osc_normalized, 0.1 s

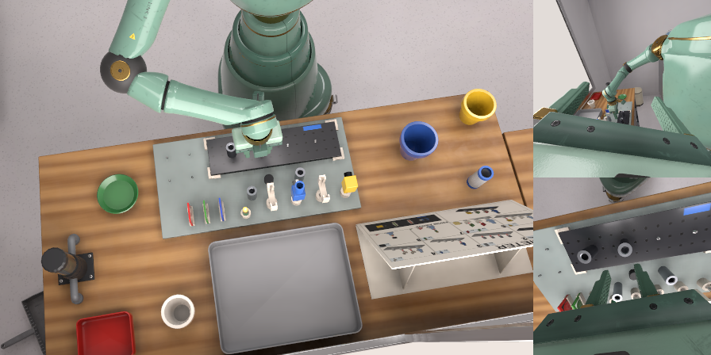R 399 -299 108, 0 0 -100, 36 93 0, 42. L 381 103 523, -26 -96 -7, -87 26 -42, 110. Base. Camera 794 -536 1367, -25 17 -96, 54 84 1

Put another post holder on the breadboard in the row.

[0.041, -0.039, 0.001, 0.002, 0.000, 0.282, 0.24, 0.000, 0.000, 0.000, 0.000, 0.000, 0.000, -1.00, 0.000, 0.000, 0.000]
